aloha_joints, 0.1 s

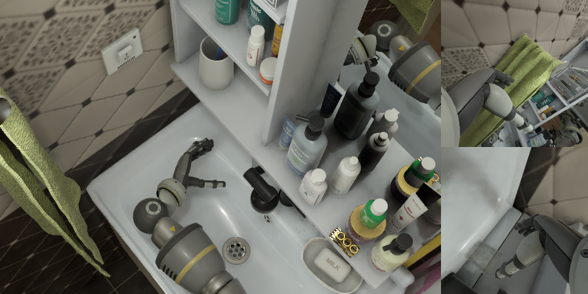R joints 36 49 -38 99 -21 -78 2, 613 -450 914, 7 -96 -28, 99 10 -10, 81, tips 12 -8 104, 18 87 105, 3 88 106, -10 88 102, -23 86 87. L joints 121 7 -32 122 54 -110 146, 380 -80 1507, 30 -94 -14, -95 -31 6, 81, tips 13 10 103, 18 -89 104, 3 -90 105, -11 -90 102, -24 -88 86. Torso joints 234. Camera 136 -340 2186, 38 -10 -92, -21 -98 2
[2.116, 0.118, -0.555, 2.126, 0.944, -1.913, 2.552, 1.00, 0.013, 0.010, 0.103, 0.018, -0.089, 0.104, 0.003, -0.090, 0.105, -0.011, -0.090, 0.102, -0.024, -0.088, 0.086, 0.635, 0.852, -0.657, 1.728, -0.364, -1.370, 0.037, 1.00, 0.012, -0.008, 0.104, 0.018, 0.087, 0.105, 0.003, 0.088, 0.106, -0.010, 0.088, 0.102, -0.023, 0.086, 0.087, 0.234]

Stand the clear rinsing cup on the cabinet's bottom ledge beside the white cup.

[2.116, 0.118, -0.555, 2.126, 0.944, -1.913, 2.552, 1.00, 0.013, 0.010, 0.103, 0.018, -0.089, 0.104, 0.003, -0.090, 0.105, -0.011, -0.090, 0.102, -0.024, -0.088, 0.086, 0.628, 0.847, -0.655, 1.692, -0.375, -1.352, 0.057, 1.00, 0.012, -0.008, 0.104, 0.017, 0.088, 0.105, 0.003, 0.088, 0.105, -0.010, 0.087, 0.102, -0.023, 0.086, 0.087, 0.234]
